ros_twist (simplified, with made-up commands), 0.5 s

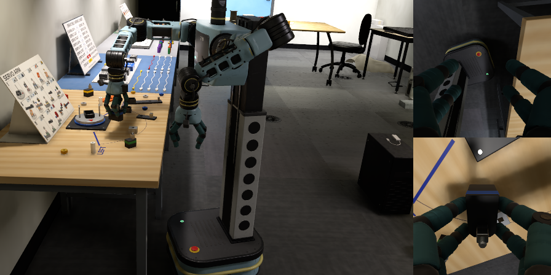R 465 -16 97, 0 -1 -100, -67 -74 1, 27, tips 19 -21 130, 19 22 131, -19 21 130, -19 -21 130. L 280 438 136, -6 -17 -98, 94 -34 0, 54, tips 19 35 131, 19 -35 131, -19 -35 131, -19 35 131. Base. Camera 627 1693 674, -29 -88 -37, -96 29 6

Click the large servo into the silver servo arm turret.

right_twist: {linear: {x: 0.143, y: -0.185, z: 0.019}, angular: {x: 0.01, y: 0.00, z: -1.05}}
right_gripper: {position: 0.013}
right_thumb: {thumb_x: 0.000, thumb_y: 0.000, thumb_z: 0.000}
right_index: {index_x: 0.000, index_y: 0.000, index_z: 0.000}
right_middle: {middle_x: 0.000, middle_y: 0.000, middle_z: 0.000}
right_ring: {ring_x: 0.000, ring_y: 0.000, ring_z: 0.000}
left_twist: {linear: {x: 0.000, y: -0.001, z: 0.000}, angular: {x: 0.00, y: 0.00, z: 0.00}}
left_gripper: {position: 0.054}
left_thumb: {thumb_x: 0.000, thumb_y: 0.000, thumb_z: 0.000}
left_index: {index_x: 0.000, index_y: 0.000, index_z: 0.000}
left_middle: {middle_x: 0.000, middle_y: 0.000, middle_z: 0.000}
left_ring: {ring_x: 0.000, ring_y: 0.000, ring_z: 0.000}
cmd_vel: {linear: {x: 0.000, y: 0.000}, angular: {z: 0.000}}
